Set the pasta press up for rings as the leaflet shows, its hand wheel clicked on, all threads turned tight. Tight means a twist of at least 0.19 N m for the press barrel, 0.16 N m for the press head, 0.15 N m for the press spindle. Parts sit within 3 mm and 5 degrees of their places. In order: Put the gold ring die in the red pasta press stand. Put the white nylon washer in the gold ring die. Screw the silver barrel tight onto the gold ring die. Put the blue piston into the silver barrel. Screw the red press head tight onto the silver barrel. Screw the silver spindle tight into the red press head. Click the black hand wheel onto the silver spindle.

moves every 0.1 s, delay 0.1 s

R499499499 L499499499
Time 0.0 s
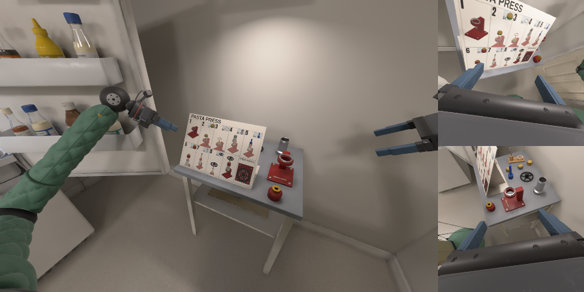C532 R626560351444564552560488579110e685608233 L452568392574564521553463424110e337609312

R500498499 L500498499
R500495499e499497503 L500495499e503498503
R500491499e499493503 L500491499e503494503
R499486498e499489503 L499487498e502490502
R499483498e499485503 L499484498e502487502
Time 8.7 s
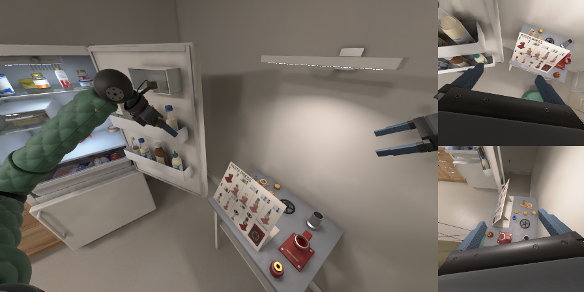C532 R626560350444564552560488579110e686608232 L451563382538580546570508429110e335591319

R501501501
R499504504499501501500
R498511511498503502500 L497499497
R497519520496504503500 L497499498
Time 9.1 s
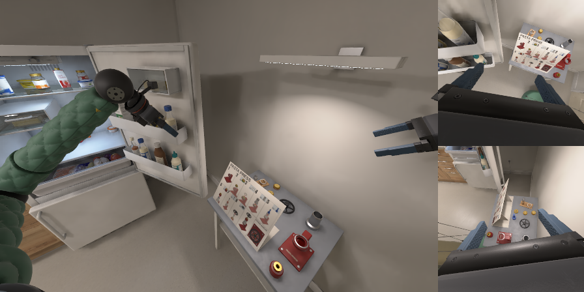C532 R626561352444564552560489579110e684609232 L451562382538581546570508429110e334591318

R497528528495505503500
R496536535494506504500
R495544540493507504500
R491553544491508504500
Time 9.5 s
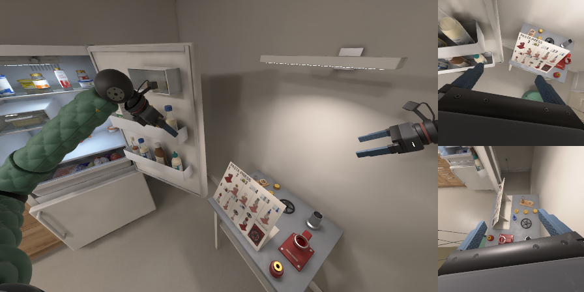C532 R625575365444565551567499574110e681614240 L450563382538581546570508429110e335591318

R487560546490508503500e484518531
R481567547490509503500e483518532
R476574547489509501500e481519534
R471579545489509499500e478519536
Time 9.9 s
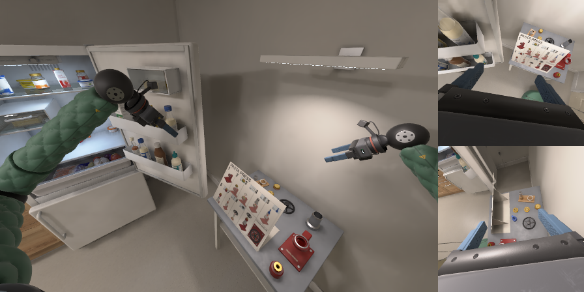C532 R621598383446569548574512566110e676620248 L450563382538581546570508429110e334591318

R467582542489508498500e476518538
R463586538490508497500e475517538
R460587534491507495500e474516538
R459586528491506493500e473514538
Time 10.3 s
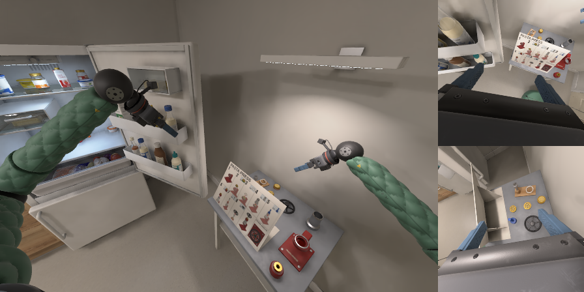C532 R608633401453578542581520555110e668626261 L450563382538581546570508429110e334590317

R461581522492505492500e472512537
R462577518494504491500e472510536
R464573513495503490500e473508534
R469564509496503490500e475506531
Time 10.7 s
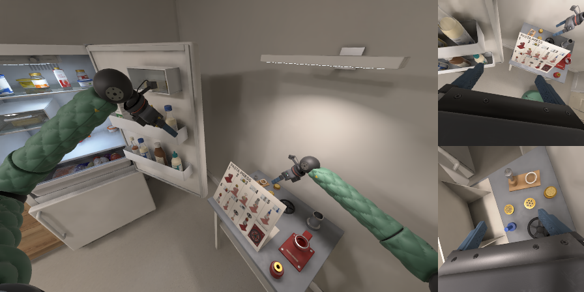C532 R591668411464587535587517546110e658631275 L450563381538581546570508429110e334590317

R473557506497502491500e476506528
R477548504499501492500e478504525
R481542502499500492500e479504523
R486532501500500493500e482502520
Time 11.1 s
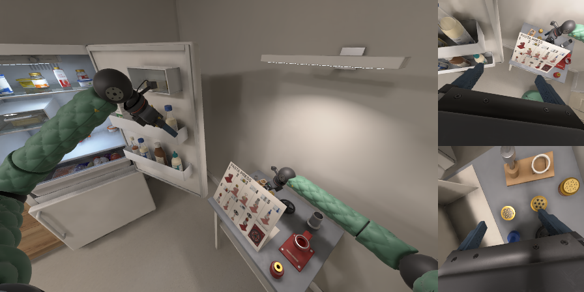C532 R579694415477592531590508544110e650633285 L451563381538580546570508429110e335590317

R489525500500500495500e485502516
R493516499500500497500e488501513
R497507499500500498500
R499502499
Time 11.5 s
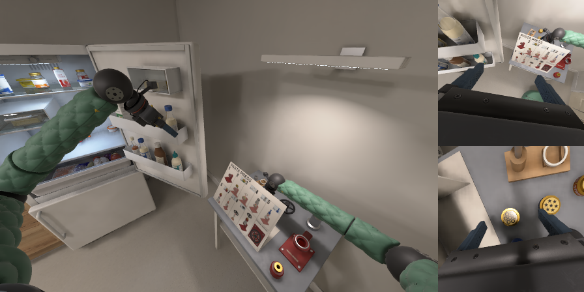C532 R574705415484594531590501544110e646634290 L451563381538580546570508429110e335590317

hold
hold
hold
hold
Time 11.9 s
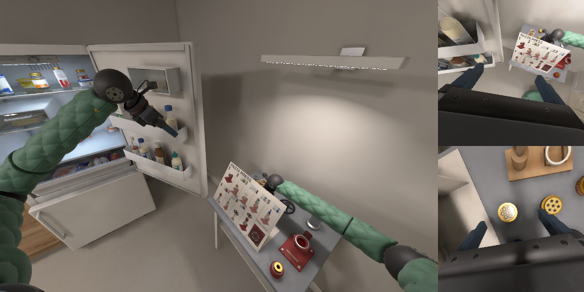C532 R574706415485594531590500544110e645634290 L451563381538580546570508429110e335590317

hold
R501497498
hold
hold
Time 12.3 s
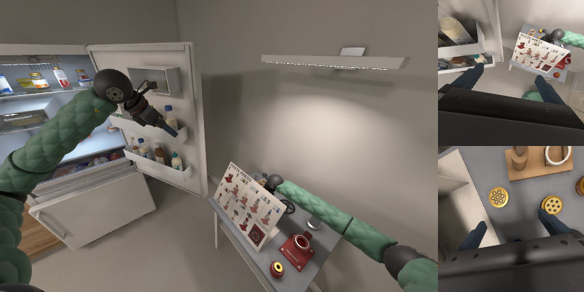C532 R574706415485594531590500544110e646634290 L451563381538580546570508429110e335590317

R500498499
hold
R499498500500499500465
R492498506502493502500
R484498514504488504500
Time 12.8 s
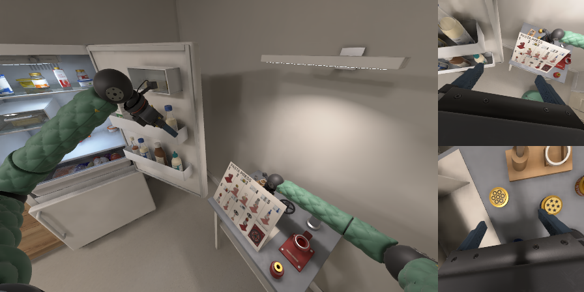C532 R573706415485594531590500544102e645634291 L451563381538580546570508429110e335590317

R478500518506485505500
R477503520507483505500
R479509517507485504500
R485514512506488503500
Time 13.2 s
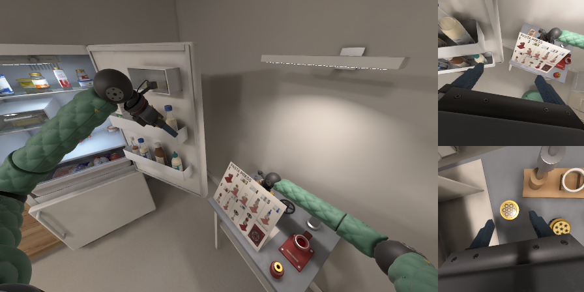C532 R565707423473590533579501562075e641634295 L451563381538580546570508429110e335590317

R492515505504493502500
R498514501
R501512499
R500510498
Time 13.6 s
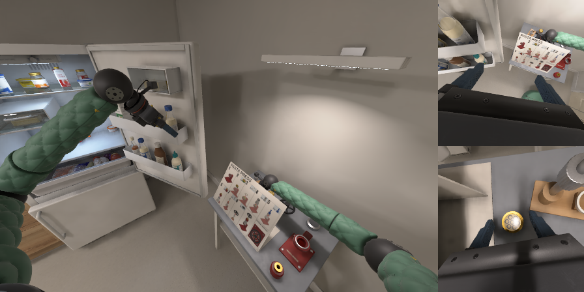C532 R561713426466588535571500570075e636637296 L451563381538580546570508429110e335590317

R500506499
R501503499
R501501499
R501499499
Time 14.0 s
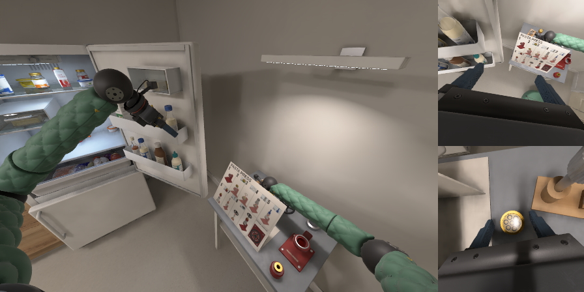C532 R561717426466588535571500570075e635638297 L451563381538580546570508429110e335590317

hold
hold
hold
R501498499500499500460
R501498499500499500460
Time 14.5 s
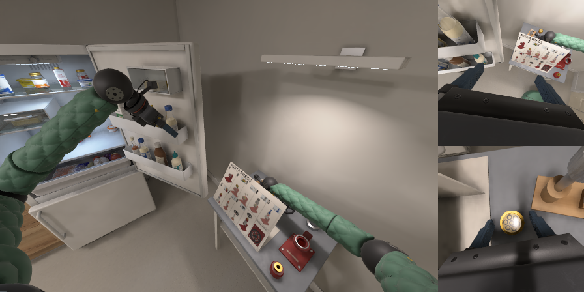C532 R561717426466588535571500570075e635638297 L451563381538580546570508429110e335590317

R500498499500500500460
R500499499500501501460
R500499499500500501490
R501499498500500500490
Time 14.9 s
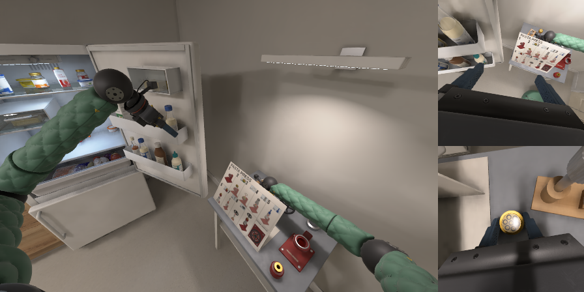C532 R561717426466587534571500570049e635638297 L451563381538580546570508429110e335590317

R502497498500500500490
R505486496500502500500
R512473494499504500500
R525464488499507499500
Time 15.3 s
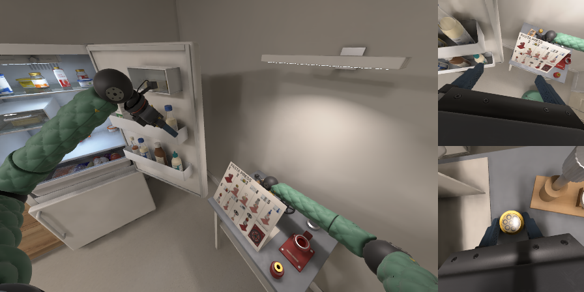C532 R562714425467588535572500569049e636638296 L451563381538581546570508429110e335590317

R536463482499509499500
R543464478499510500500
R544466478499510500500
R546468477498510500500
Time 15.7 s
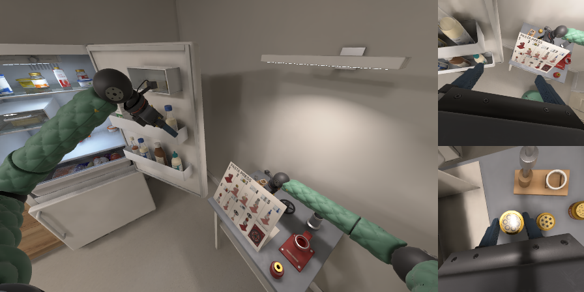C532 R577699419472589537581500559049e649632288 L451563381538580546570508429110e335590317

R545468478499510500500
R545469476499511499500
R544469473499511499500
R542470469500511500500
